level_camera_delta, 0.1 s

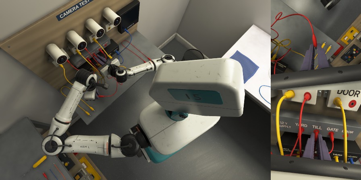R -218 853 537, -66 34 67, 72 0 70, 10. L -194 840 266, 0 100 0, -2 0 -100, 10. Base. Camera 1038, 4 94 34, 100 -4 0

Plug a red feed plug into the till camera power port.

R498500503500500500490 L499500500500500500490 B500500500
